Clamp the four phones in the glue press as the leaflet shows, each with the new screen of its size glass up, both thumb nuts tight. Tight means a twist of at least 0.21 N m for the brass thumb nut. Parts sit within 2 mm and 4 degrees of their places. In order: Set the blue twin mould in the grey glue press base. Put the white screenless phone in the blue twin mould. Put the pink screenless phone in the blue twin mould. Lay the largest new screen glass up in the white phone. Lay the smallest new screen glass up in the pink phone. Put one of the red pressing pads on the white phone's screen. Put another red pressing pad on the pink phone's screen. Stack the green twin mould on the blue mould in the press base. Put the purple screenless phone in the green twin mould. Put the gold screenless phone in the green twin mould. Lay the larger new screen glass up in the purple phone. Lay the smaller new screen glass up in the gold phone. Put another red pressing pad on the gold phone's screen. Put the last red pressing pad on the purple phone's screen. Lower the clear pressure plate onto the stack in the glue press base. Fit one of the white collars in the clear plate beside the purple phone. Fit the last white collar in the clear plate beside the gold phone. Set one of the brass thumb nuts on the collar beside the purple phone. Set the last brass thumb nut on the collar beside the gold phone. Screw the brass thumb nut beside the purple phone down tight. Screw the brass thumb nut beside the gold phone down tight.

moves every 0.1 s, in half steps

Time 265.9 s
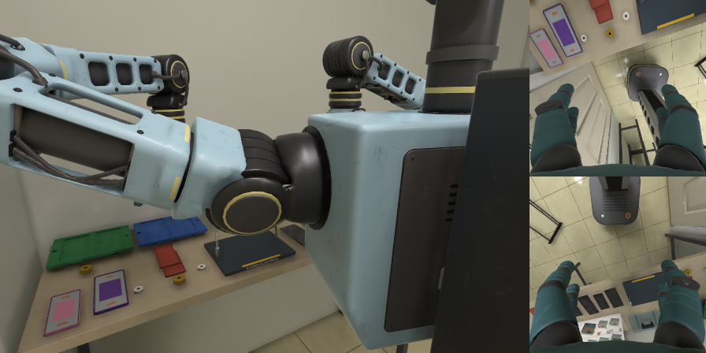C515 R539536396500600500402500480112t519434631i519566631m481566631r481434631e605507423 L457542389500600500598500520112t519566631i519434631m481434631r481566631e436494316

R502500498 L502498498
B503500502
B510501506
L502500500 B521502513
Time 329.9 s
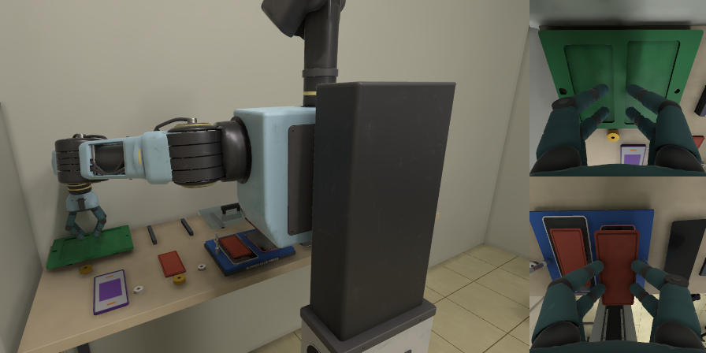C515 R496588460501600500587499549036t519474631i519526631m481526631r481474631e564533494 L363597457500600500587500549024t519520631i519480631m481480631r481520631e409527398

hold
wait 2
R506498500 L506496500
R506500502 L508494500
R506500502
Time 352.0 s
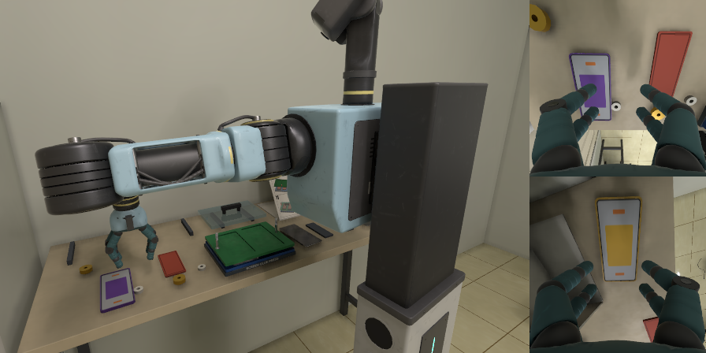C515 R606597587500600500597500524063t519460631i519540631m481539631r481461631e623529514 L413595419500600500587500549061t518539632i519462632m481462631r481538631e439523349

L416536486
L448522491r500502500
hold
hold
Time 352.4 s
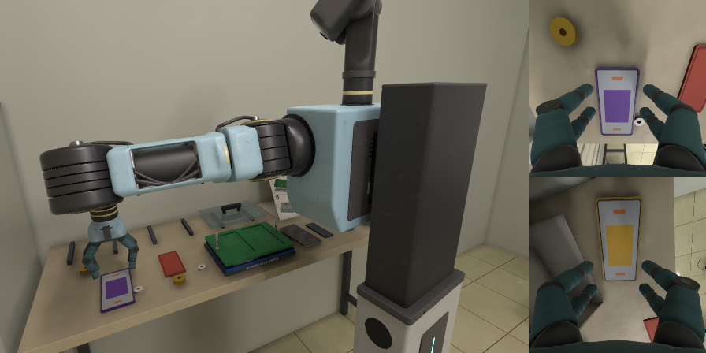C515 R606597587500600500597500524063t519460631i519540631m481539631r481461631e623529514 L402601418500600500587500549066t518541631i519459631m481459631r481541631e437524353

L500498498500500500500
hold
hold
L500516500
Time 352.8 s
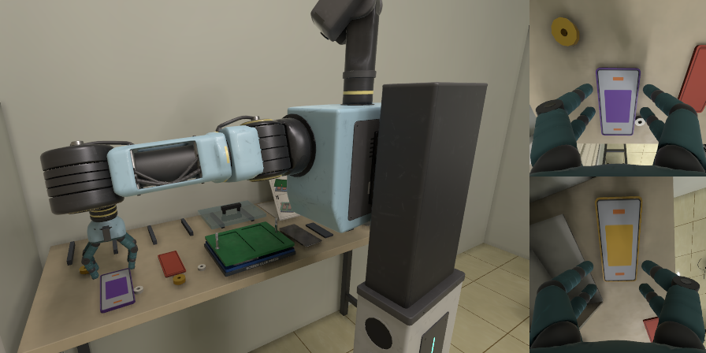C515 R606597587500600500597500524063t519460631i519540631m481539631r481461631e623529514 L402600417500600500587500549066t518541631i519459631m481459631r481541631e437524353

L502532500
L502542500500502500500
L502538498
L500524498
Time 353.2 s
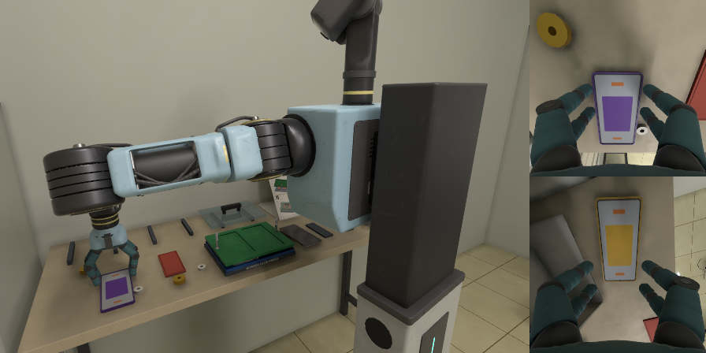C515 R606597587500600500597500524063t519460631i519540631m481539631r481461631e623529514 L402606418500600500587500549066t518541631i519459631m481459631r481541631e437525355

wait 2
Lt500501500r500495500
L500502498
Lr500499500
Lt500497500i500506500m500506500r500496500
Lt500494500i500510500m500510500r500492500
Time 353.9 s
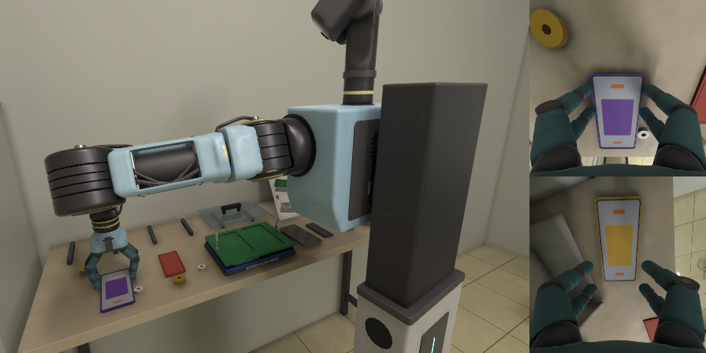C515 R606597587500600500597500524063t519460631i519540631m481539631r481461631e623529514 L402608418500600500587500549067t518542631i519459631m481459631r481540631e437526355

hold
Lt500494499i500509499m500509499r500491499
L500502498t500493499i500510499m500510499r500490499
L500502498t500491499i500511499m500510499r500489499
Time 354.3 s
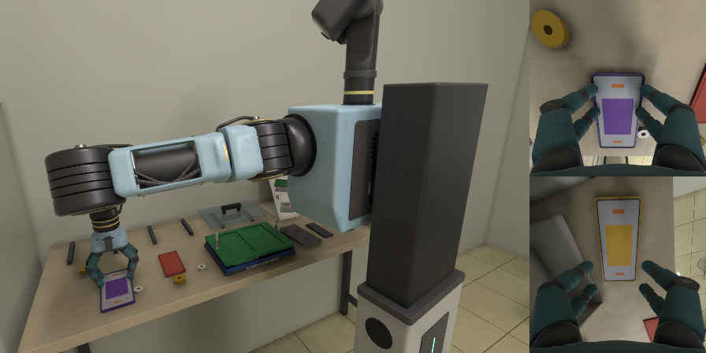C515 R607597587500600500597500524063t519460631i519540631m481539631r481461631e623529514 L402607418500600500587500549053t519535631i519466631m481466631r481534631e437526355

Lt500492499i500511498m500511498r500488498
Lt500493499i500513498m500513498r500487498
Lr500486498
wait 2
L512484504
L526466513
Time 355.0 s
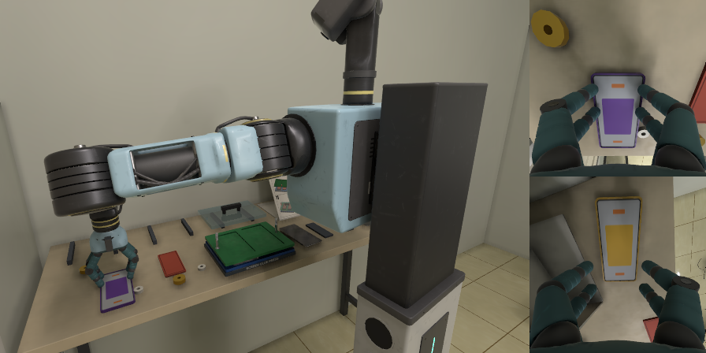C515 R606597587500600500597500524063t519460631i519540631m481539631r481461631e623529514 L402607418500600500587500549051t519534631i519467631m481467631r481534631e437526355

L549446525
L571434538
L587430546
L593430552
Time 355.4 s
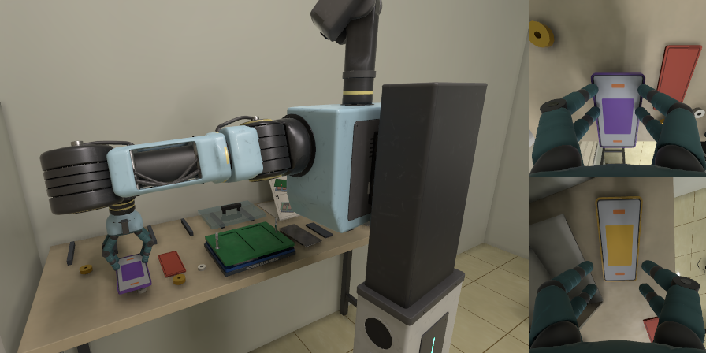C515 R606597587500600500597500524063t519460631i519540631m481539631r481461631e623529514 L413597424500600500587500549051t519534631i519467631m481467631r481534631e437524353

L595432554
L597434555
L599436555e483492538
L603440557
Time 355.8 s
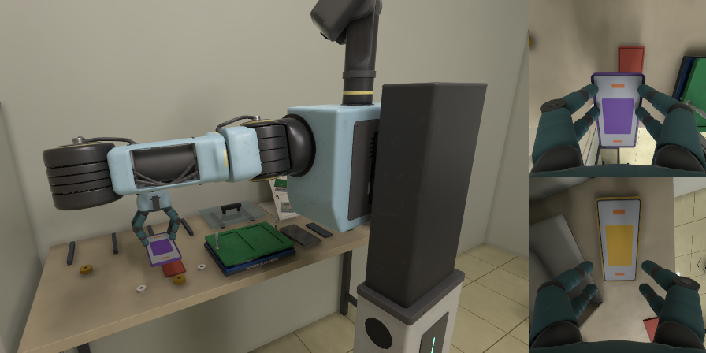C515 R606597587500600500597500524063t519460631i519540631m481539631r481461631e623529514 L429586433499600500587500549051t519534631i519467631m481467631r481534631e436523357

L605452559
L609464559
L610478561
L610490561
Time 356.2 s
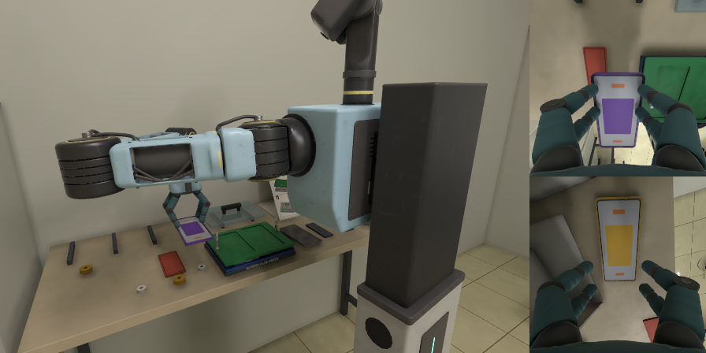C515 R606597587500600500597500524063t519460631i519540631m481539631r481461631e623529514 L448579444499600500587501549051t519534631i519467631m481467631r481534631e432523369

L610506561e491504604
L610518561e497510606
L610526561e505514610
L609530559
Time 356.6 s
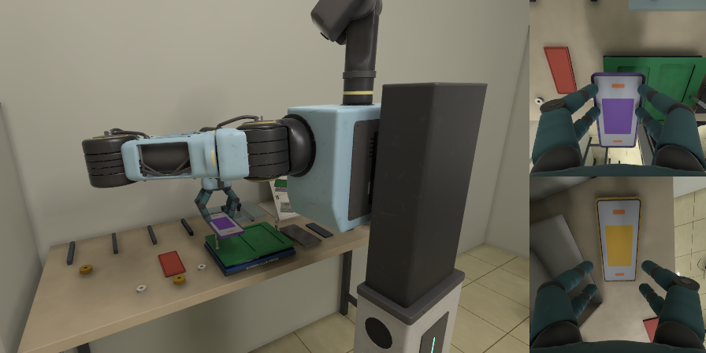C515 R606597587500600500597500524063t519460631i519540631m481539631r481461631e623529514 L467581455500600499587501549051t519534631i519467631m481467631r481534631e431525387

L607532559
L603532555
L587526546
L567520536
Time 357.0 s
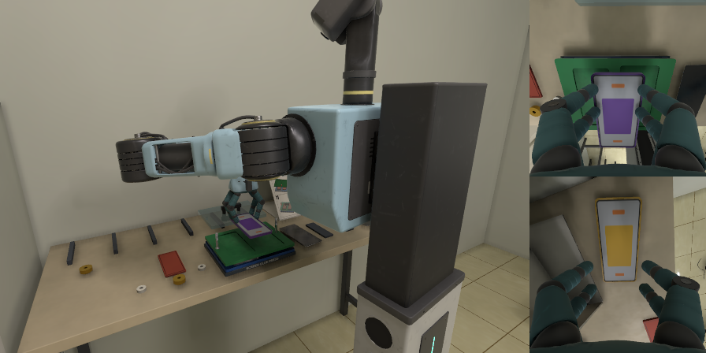C515 R606598588500600500597500524063t519460631i519540631m481539631r481461631e624529514 L485587465500600499587501549051t519534631i519467631m481467631r481534631e436529406

L539512521
hold
L504500500
hold
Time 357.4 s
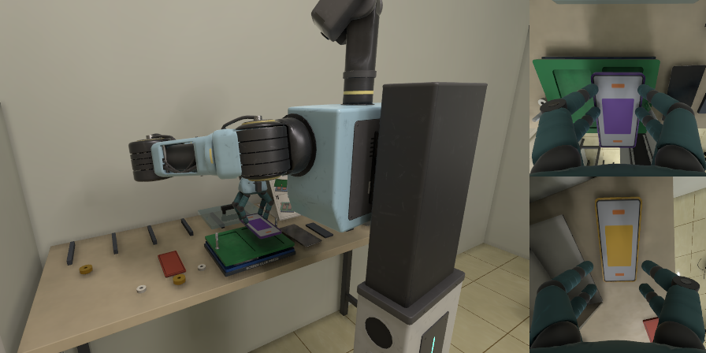C515 R606598587500600500597500524063t519460631i519540631m481539631r481461631e624529514 L490588468500600500587500549051t519534631i519467631m481467631r481534631e439530411

hold
L506516500500500502500
L512534502498500502500
L512546502496500504500
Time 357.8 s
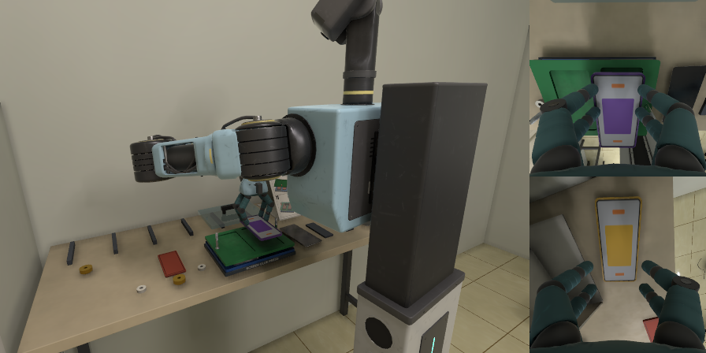C515 R606597587500600500597500524063t519460631i519540631m481539631r481461631e624529514 L491591468499600499587501549051t519534631i519467631m481467631r481534631e439531412

L508544500
L502532498496500502500
R500500496 L500516498
R504512492 L498506500
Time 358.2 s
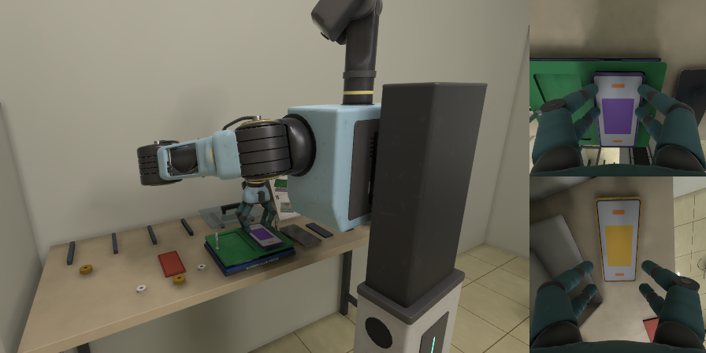C515 R606598587500600500597500524063t519460631i519540631m481539631r481461631e624529514 L491597469498600497587503549051t519534631i519467631m481467631r481534631e441534414

R508526490 L498500502502500500500
R508536490500498500500
R506538492 L500500500504500502500
R502536494 L504500500
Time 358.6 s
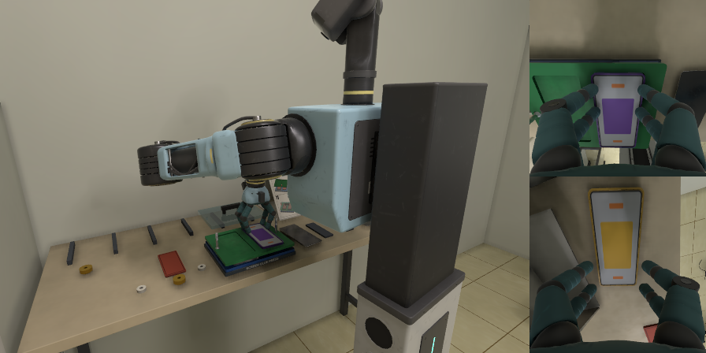C515 R608603586500600500597500525063t519460631i519540631m481539631r481461631e624530513 L491597469497600498587503549051t518534631i519467631m481467631r481534631e441534414

R500534494t500506500i500495500m500495500r500505500 L504500500502500500500
R500522496 L504502498502500496500
Ri500495500m500495500r500505500 L500502498504500494500
R500500498t500505500i500495500m500495500r500505500 L500504496504500494500
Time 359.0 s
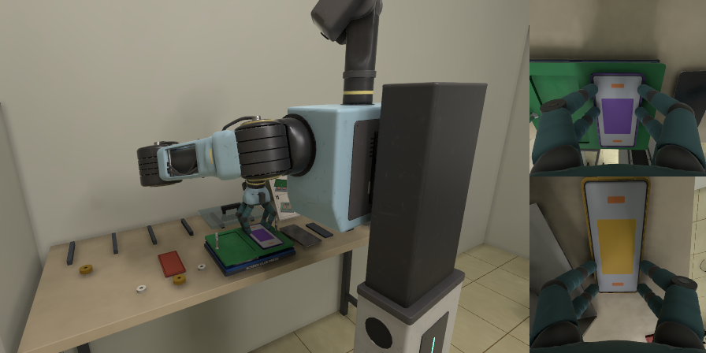C515 R608608586500600500597500525055t519465631i519536631m481536631r481464631e622532514 L492598469499600499587502549051t519533630i519466631m481466631r481534631e441534414

R500500498i500495500m500495500r500505500 L498502496
Rt500505500i500495500m500495500r500505500
R500498498t500500501i500495500m500495500r500505500
Ri500495500m500495500r500505500 L500500498500500500500
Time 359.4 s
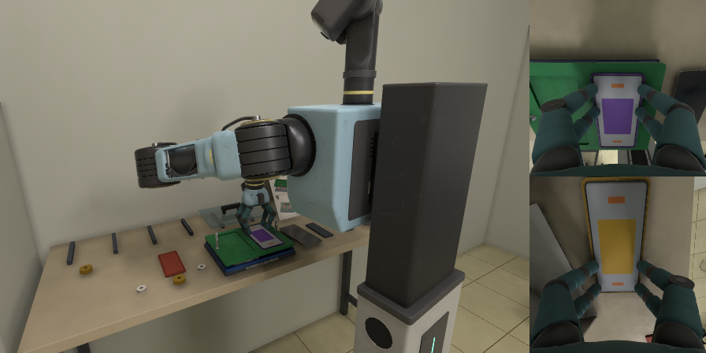C515 R608608586500600500597500525048t519468631i519532631m481532631r481468631e622532514 L492598469500600500587500549051t519534631i519466631m481466631r481534631e440535413

Rt500499500i500499500m500499500r500500501
Rt500504499i500495499m500495499r500506499
Rt500508498i500490498m500490498r500511498
Rt500510498i500486497m500486497r500515497
R500496498 Li500513498r500487498
R504476496 Lt500496500i500509499m500509499r500491499
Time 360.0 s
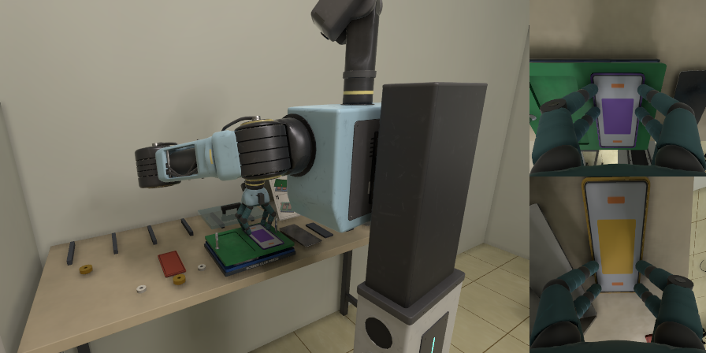C515 R608608586500600500597500525047t519468631i519531631m481532631r481468631e622532514 L492598469500600500587500549051t519534631i519466631m481466631r481534631e440535413

R510450496 Lt500501501i500501500m500501500r500499500
R522416495 Lt500505501i500496500m500496500r500504500
R534394491 L500496496i500495500m500495500r500505500
R547390475 L500494496t500505500i500495500m500494500r500506500
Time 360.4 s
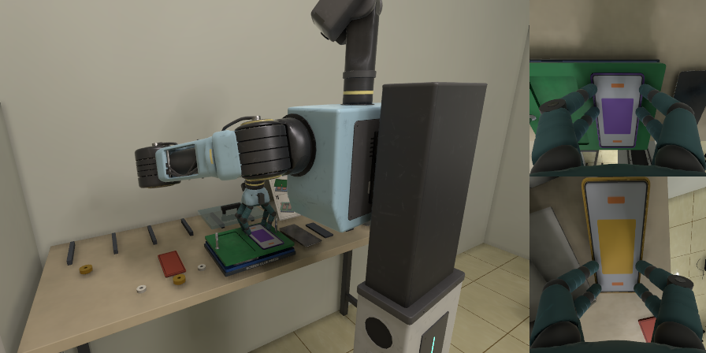C515 R611596586500600500597500525047t519468631i519531631m481532631r481468631e628528512 L492598469500600500587500549057t519537631i519464631m481464631r481536631e440535413

R557398453 L494490494m500497500r500503500
R566424426 L472490483t500501500i500499500
R569448402 L445492469t500495500i500505500m500505500r500495500
R561472384500498500500 L415494454500498500500t500495500
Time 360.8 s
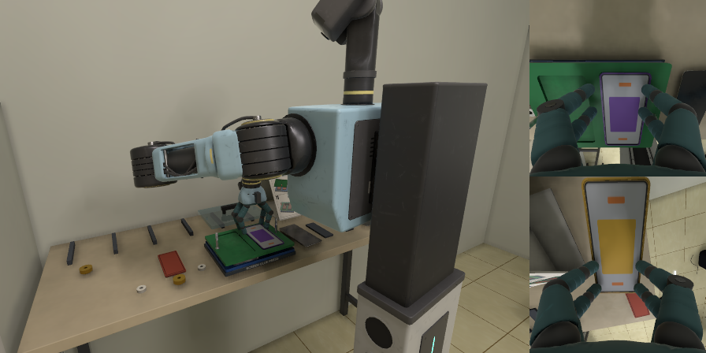C515 R622582576500600501597499525047t519468631i519531631m481532631r481468631e642521501 L488597467500600500587500549060t519538631i519462631m481462631r481538631e438533409

R547486373498496502500 L397496443m500505500r500495500
R517496370498494502500e567474404 L388496439t500498500i500504500m500504500r500496500
R485498374 L384496437t500494499i500509499m500509499r500491499
R447500387498496500500 L384496439t500498500i500503500m500503500r500497500
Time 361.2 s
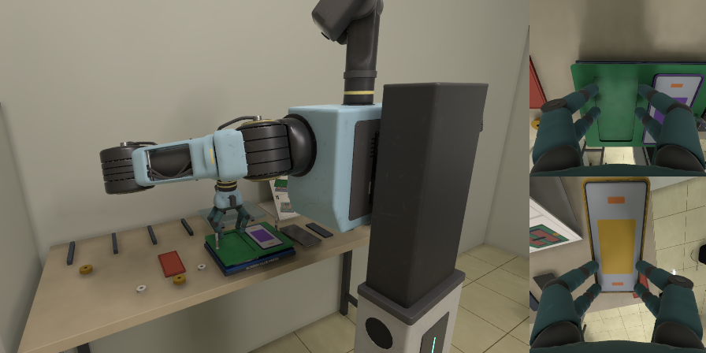C515 R626581554500600501596499528047t519468631i519531631m481532631r481468631e655516483 L469596458501600500587499550049t519533631i519468631m481468631r481532631e432531391

R419500400498496500500 L384496439500498502500i500499500m500499500r500501500
R396500415498494500500 L384496439t500502500
R386500425496494502500 L384498437
R382500431 L386504437
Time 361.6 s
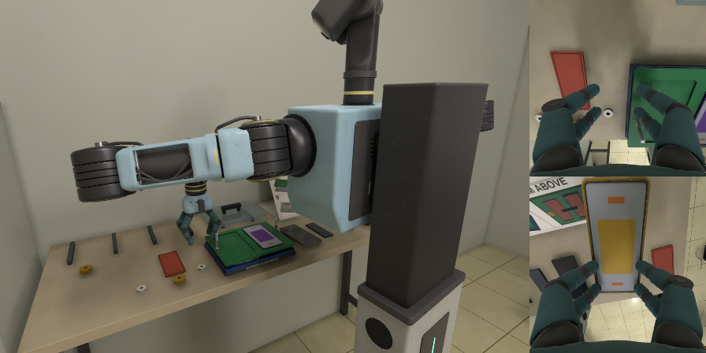C515 R610581539501600501595499531047t519468631i519531631m481532631r481468631e657514479 L449595447500600501586499550049t519533631i519468631m481468631r481532631e432528373

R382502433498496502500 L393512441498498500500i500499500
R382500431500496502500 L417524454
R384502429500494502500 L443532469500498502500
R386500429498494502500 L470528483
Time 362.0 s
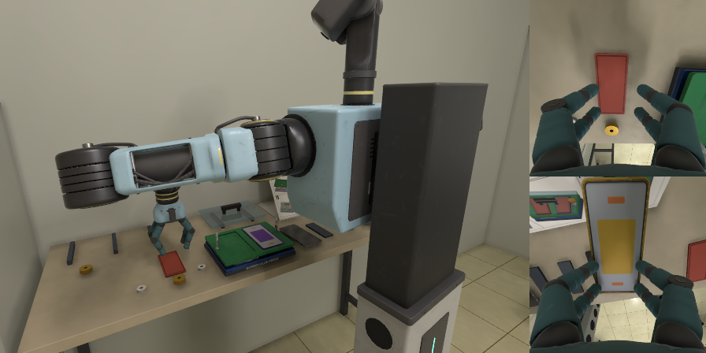C515 R590581528501600501594499533047t519468631i519531631m481532631r481468631e654516487 L433599439501600500586499551049t519533631i519467631m481467631r481532631e434527364

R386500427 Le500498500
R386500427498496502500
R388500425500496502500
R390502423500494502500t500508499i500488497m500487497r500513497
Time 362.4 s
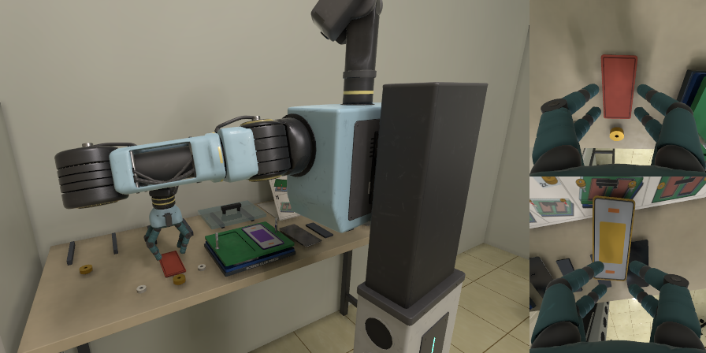C515 R570581515501600500593499536029t519476629i519521629m481521629r481479629e644521499 L431601438500600500586500551049t519533631i519467631m481467631r481532631e434527364

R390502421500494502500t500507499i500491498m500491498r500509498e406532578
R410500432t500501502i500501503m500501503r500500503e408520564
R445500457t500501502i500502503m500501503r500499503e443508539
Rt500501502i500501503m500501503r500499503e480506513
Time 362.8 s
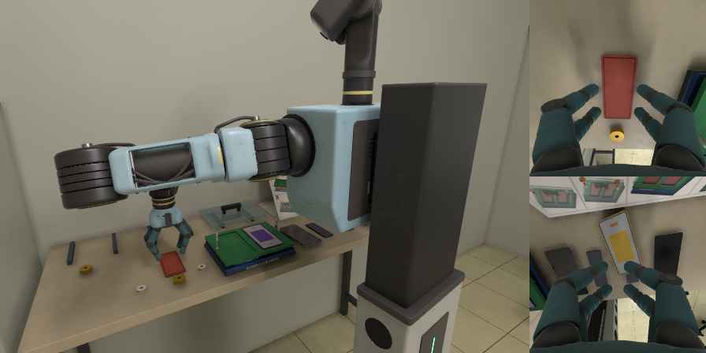C515 R553582504501600500592499538021t519479630i519517630m481517630r481483630e629525511 L431601438500600500586500551049t519533631i519467631m481467631r481532631e434527364

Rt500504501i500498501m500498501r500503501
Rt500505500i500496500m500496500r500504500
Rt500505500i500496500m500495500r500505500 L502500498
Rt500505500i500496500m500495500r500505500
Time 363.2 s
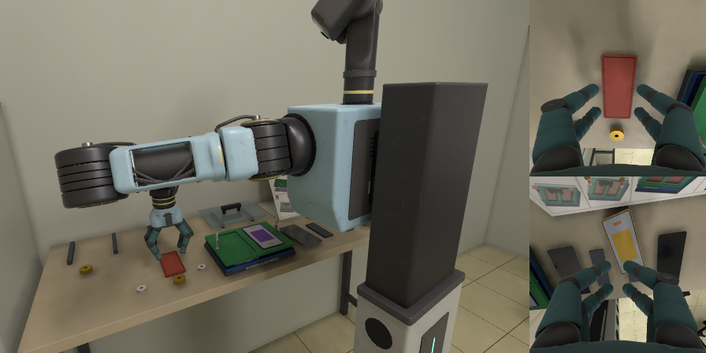C515 R553582503500600500592500538014t519484631i519514631m481514631r481486631e629526511 L431601438500600500586500551049t519533631i519467631m481467631r481532631e434526364

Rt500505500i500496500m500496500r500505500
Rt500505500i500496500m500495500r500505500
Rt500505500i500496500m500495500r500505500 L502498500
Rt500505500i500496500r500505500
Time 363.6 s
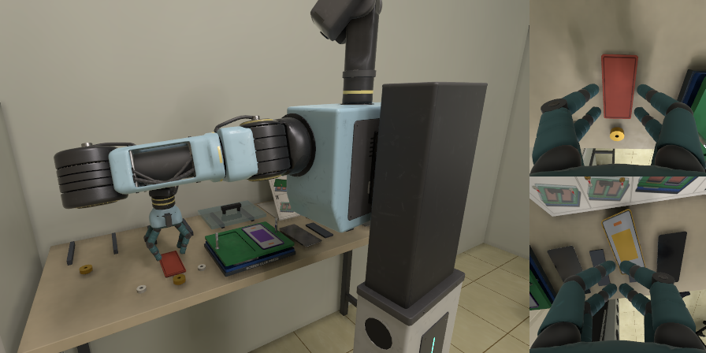C515 R553582503500600500592500538003t519490631i519510631m481509631r481492631e629526511 L431601438500600500586500551049t519533631i519467631m481467631r481532631e434526364

R502508502500494498500t500487500i500513500m500514500r500486500
R504524508502486496500t500474500i500526500m500527500r500473500
R506540512502478492500t500474500i500529500m500530500r500469500
R508548514502474490500t500480500i500521500
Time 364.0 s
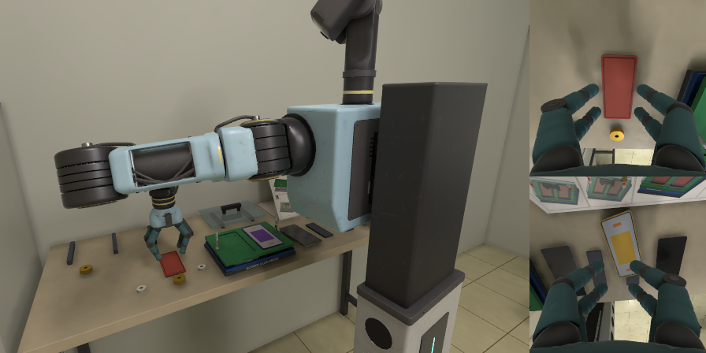C515 R553585505502600501590498544042t519471632i519528631m481528632r481472632e628527511 L431601438500600500586500551049t519533631i519467631m481467631r481532631e434526364

R508550516502472490500t500490499
R508550516504470492500
R508550514504472492500
R508546514504472492500
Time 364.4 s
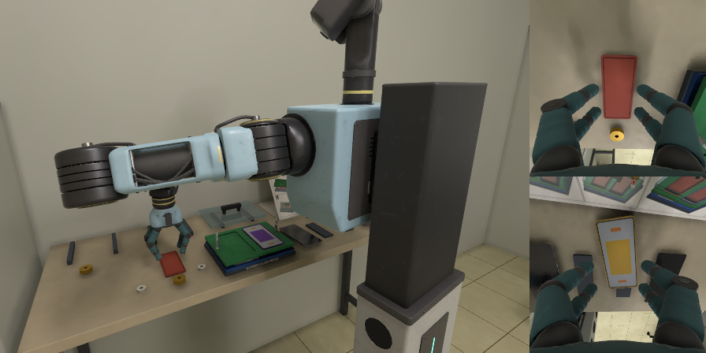C515 R554594508508600503580492559062t519461631i519539631m481539631r481461631e626530512 L431601438500600500586500551049t519533631i519467631m481467631r481532631e434526364

R506536510504480494500
R504520506
hold
R502502500502498500500
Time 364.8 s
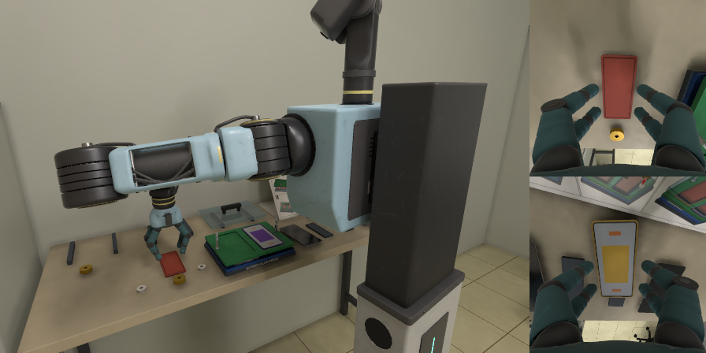C515 R555599509510599505574489566062t519461631i519539631m481539631r481461631e625532512 L431601438500600500586500551049t519533631i519467631m481467631r481532631e434526364

hold
hold
hold
R500514498500500498500
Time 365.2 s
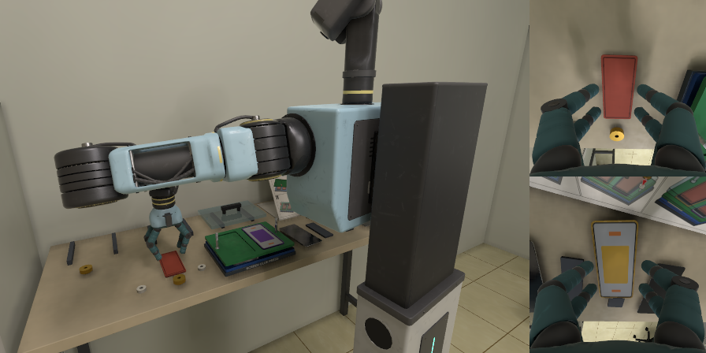C515 R555599509510599506574488566062t519461631i519539631m481539631r481461631e625532513 L431601438500600500586500551049t519533631i519467631m481467631r481532631e434526364

R498528498502500496500
R498538500
R500536500
R502524500500500498500
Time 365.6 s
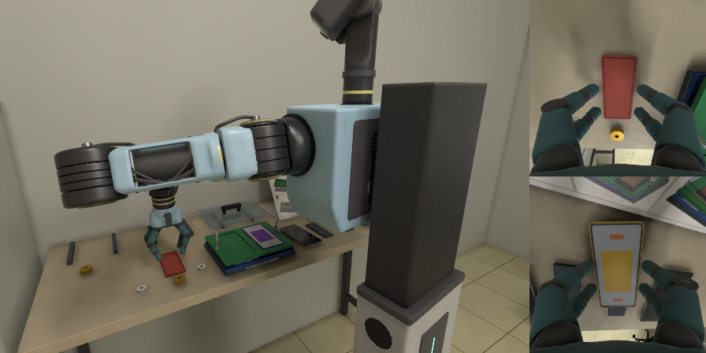C515 R555605509513599506574486566062t519461631i519539631m481539631r481461631e622534513 L431601438500600500586500551049t519533631i519467631m481467631r481532631e434526364

R502512498
hold
Rt500505501i500495500m500495500r500505500
Rr500500499
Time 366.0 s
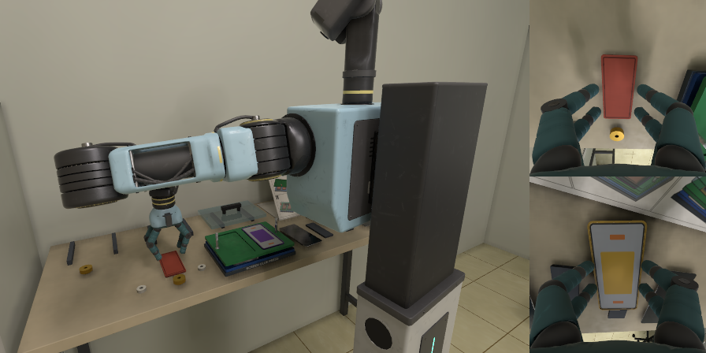C515 R555606509513599506574486566060t519462631i519538631m481538631r481462631e622535513 L431601438500600500586500551049t519533631i519467631m481467631r481532631e434526364

Rt500501500i500500499m500499500
Rt500502500i500496500m500496500r500504500
Rt500507499i500490499m500490499r500511499
Rt500507499i500491499m500491499
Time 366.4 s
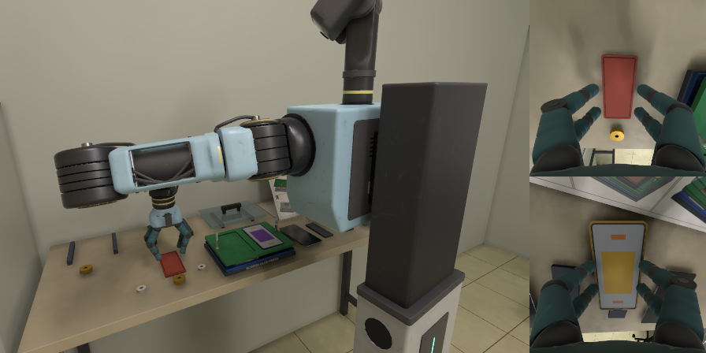C515 R555606509513599506574486566056t519464631i519536631m481535631r481464631e622535513 L431601438500600500586500551049t519533631i519467631m481467631r481532631e434526364

Rt500507499i500490499m500490499r500510499
Rt500507499i500490499m500490499r500510499
Rt500507499i500489498m500489498r500511498
R502500498t500508499i500487498m500487498r500513498
hold
R502498500
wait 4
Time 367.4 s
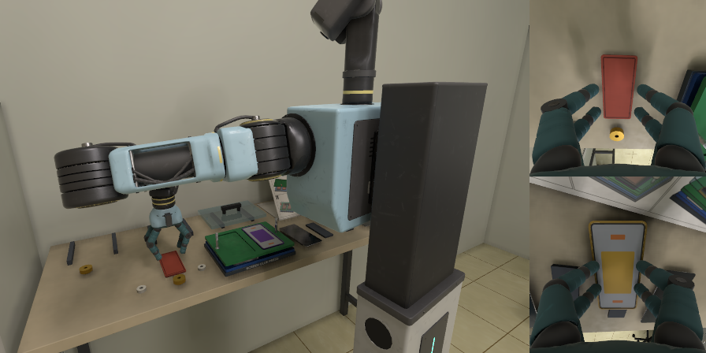C515 R555606509513599506574486566048t519468631i519532631m481532631r481468631e622534513 L431601438500600500586500551049t519533631i519467631m481467631r481532631e434526364

R488482490500502502500
R473466477
R447452457498504504500
R428446440498506504500
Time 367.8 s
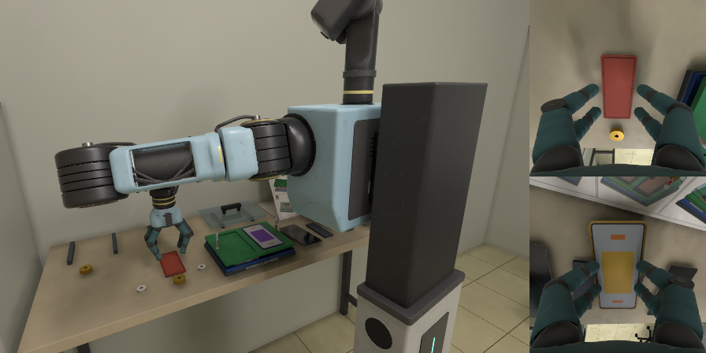C515 R549600505512599506575488565048t519468631i519532631m481532631r481468631e618535515 L431601438500600500586500551049t519533631i519467631m481467631r481532631e434526364

R412444428498506504500e403508525
R406446424498508504500e391504523
R404448423498508504500
R404450423498508506500
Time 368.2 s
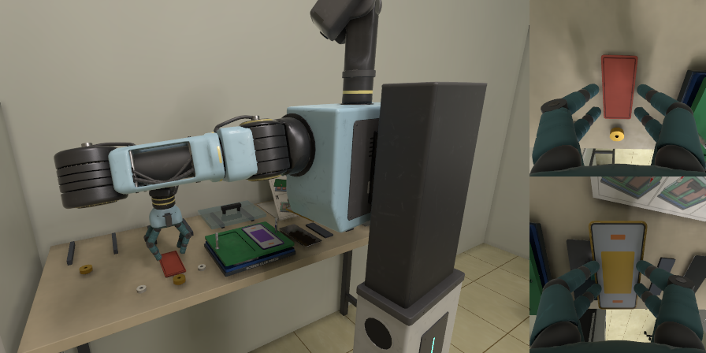C515 R532591492510599504578490562048t519468631i519532631m481532631r481468631e600536519 L431601438500600500586500551049t519533631i519467631m481467631r481532631e434526364

R404450421496506506500
R404450421496506506500
R404450421496508506500e378480481
R402454421498508506500e381464475
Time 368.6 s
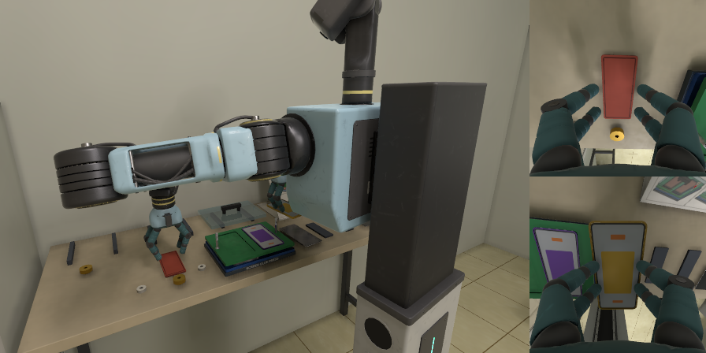C515 R515583479507600502581493558048t519468631i519532631m481532631r481468631e579535517 L431601438500600500586500551049t519533631i519467631m481467631r481532631e434526364

R402464419498508506500
R400474417498508506500
R398492417498508508500
R398508419498508508500
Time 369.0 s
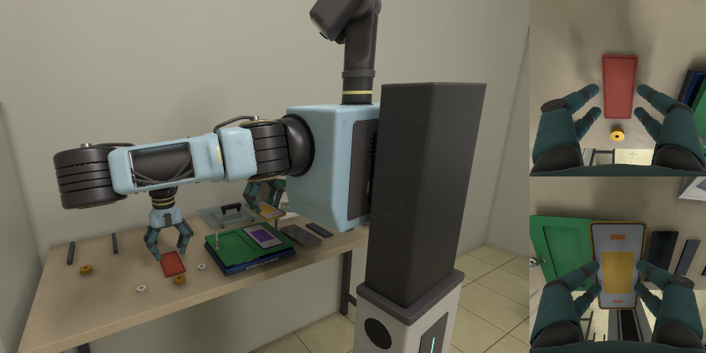C515 R496579464505600501584495554048t519468631i519532631m481532631r481468631e558531509 L431601438500600500586500551049t519533631i519467631m481467631r481532631e434526364

R402526421498506508500
R410538428498506508500
R426542440498506508500
R443538455
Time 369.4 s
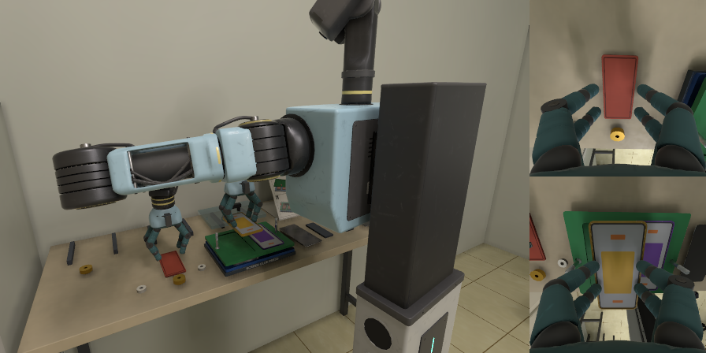C515 R481585452503600500586498551048t519468631i519532631m481532631r481468631e544533497 L431601438500600500586500551049t519533631i519467631m481467631r481532631e434526364

R467524473500502506500
hold
hold
hold
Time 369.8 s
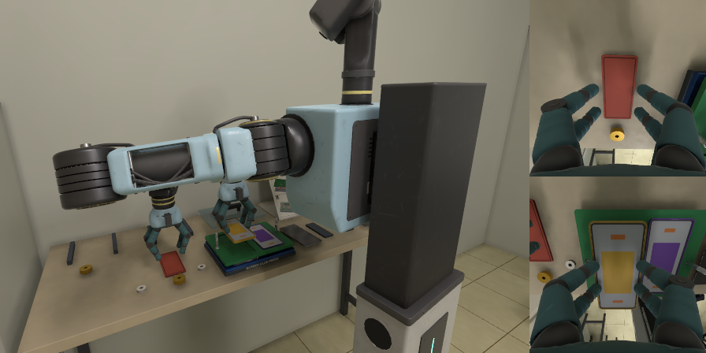C515 R477587450501600500586499551048t519468631i519532631m481532631r481468631e541533493 L431601438500600500586500551049t519533631i519467631m481467631r481532631e434526364

hold
R502500500
R500512498
R498530496500500498500
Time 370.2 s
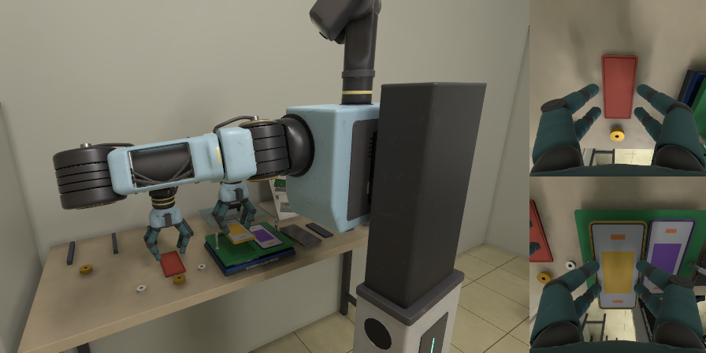C515 R477589450501600500586500551048t519468631i519532631m481532631r481468631e541534493 L431601438500600500586500551049t519533631i519467631m481467631r481532631e434526364

R498546494500500494500
R500552496
R502542498502500496500
R502526500
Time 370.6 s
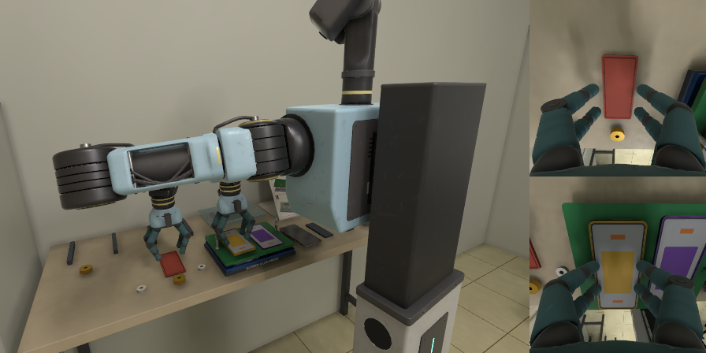C515 R477597449504600500586496551048t519468631i519532631m481532631r481468631e540537490 L431601438500600500586500551049t519533631i519467631m481467631r481532631e434526364

hold
R502502504
hold
R500500502502502502500
R500500500
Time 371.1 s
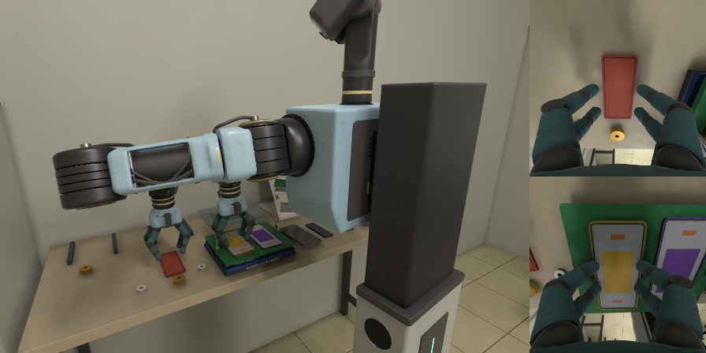C515 R477598449504600501586496551048t519468631i519532631m481532631r481468631e540537490 L431601438500600500586500551049t519533631i519467631m481467631r481532631e434526364

R498500498
R498500498500500502500
R500502498498500506500
R504502500496500506500
